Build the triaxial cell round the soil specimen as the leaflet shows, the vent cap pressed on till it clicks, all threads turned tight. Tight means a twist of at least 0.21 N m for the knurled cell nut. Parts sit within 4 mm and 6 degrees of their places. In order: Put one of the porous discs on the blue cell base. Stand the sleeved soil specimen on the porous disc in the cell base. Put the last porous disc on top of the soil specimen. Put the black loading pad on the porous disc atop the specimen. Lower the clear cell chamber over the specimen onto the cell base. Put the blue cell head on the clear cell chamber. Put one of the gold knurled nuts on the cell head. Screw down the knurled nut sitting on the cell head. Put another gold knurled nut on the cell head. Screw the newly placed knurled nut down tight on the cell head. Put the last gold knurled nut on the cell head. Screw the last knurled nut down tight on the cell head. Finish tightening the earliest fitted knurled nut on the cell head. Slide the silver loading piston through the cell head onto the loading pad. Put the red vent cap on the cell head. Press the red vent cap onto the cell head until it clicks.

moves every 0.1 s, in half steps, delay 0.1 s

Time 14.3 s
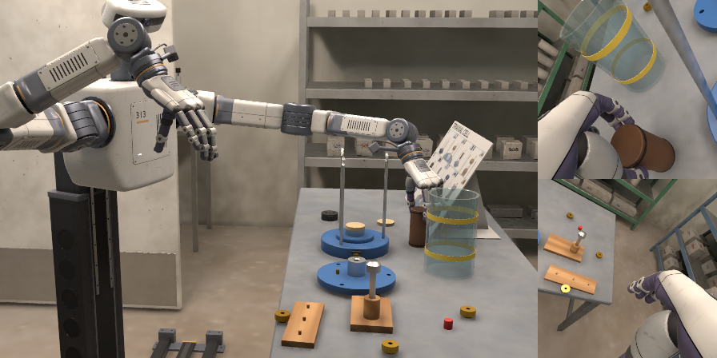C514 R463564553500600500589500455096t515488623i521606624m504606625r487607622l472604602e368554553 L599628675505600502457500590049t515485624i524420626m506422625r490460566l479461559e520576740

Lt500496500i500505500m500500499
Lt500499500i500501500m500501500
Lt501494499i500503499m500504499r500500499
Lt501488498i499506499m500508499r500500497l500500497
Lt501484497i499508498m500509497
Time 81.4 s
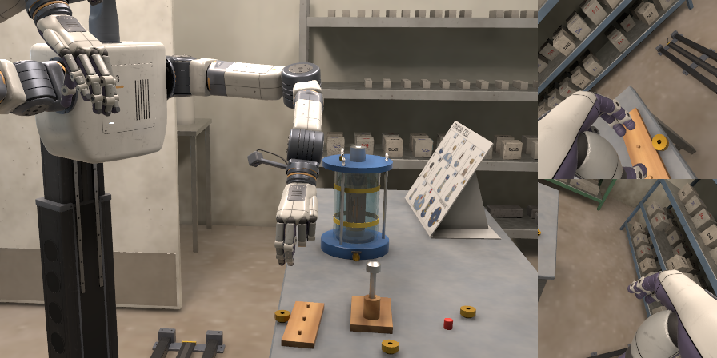C514 R431538513500600500578500438096t515488623i521606624m504606625r487607622l472604602e338529531 L510619561500600501521499598043t515482624i523425626m506424625r490460566l479461559e519547662

L494554485498512499500
L501528498
hold
hold
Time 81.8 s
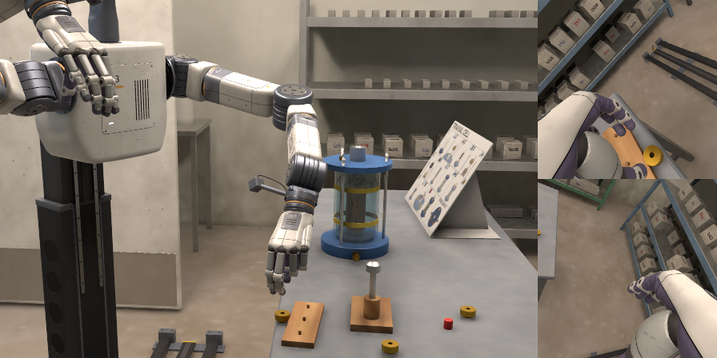C514 R431538512500600500578500438096t515488623i521606624m504606625r487607622l472604602e338529531 L508630556500600500531500595043t515482624i523425626m506424625r490460566l479461559e514558656

hold
L498524499
L498548499
L499564502500502500500
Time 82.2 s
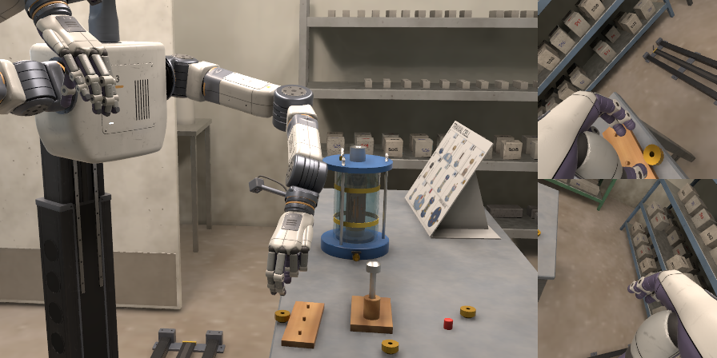C514 R430538512500600500578500438096t515488623i521606624m504606625r487607622l472604602e338529531 L508631556500600500531500595043t515482624i523425626m506424625r490460566l479461559e514558656

L500558500t500495500i500505500m500505500e485534490
L500554500e485530490
L498548499500500500500t500495500i500506500m500505500e483528492
L500530500t500496500i500506500m500505500e489520494
